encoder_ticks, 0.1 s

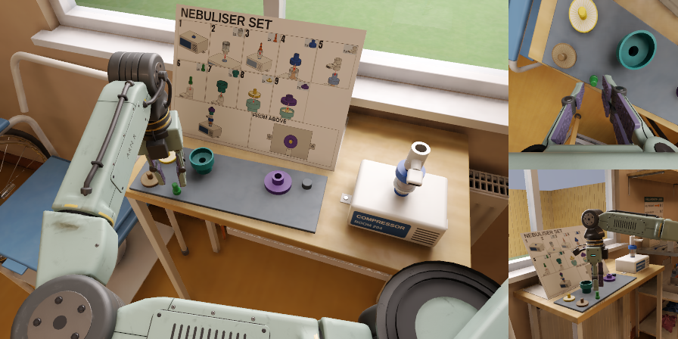R joints -53 95 80 97 -96 -99 163, 745 43 69, 0 1 -100, -47 -88 -1, 30. Torso joints 616. Camera 251 179 647, 53 -37 -77, -61 -79 -4
1441,3131,2958,3152,955,918,3906,30,616

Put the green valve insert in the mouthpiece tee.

1441,3126,2962,3154,960,922,3906,30,616
